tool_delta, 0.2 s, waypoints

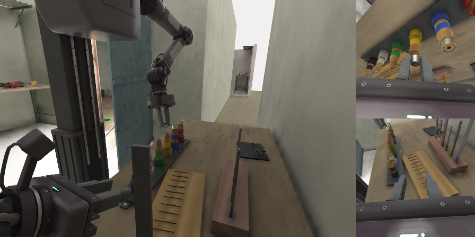R -113 218 273, 47 37 80, 86 0 -50, 38. L -51 231 711, 20 92 -34, 87 0 50, 19. Base. Camera 379, 1 28 96, 100 -2 0

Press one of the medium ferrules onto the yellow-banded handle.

R500500500 L500499500500500500481
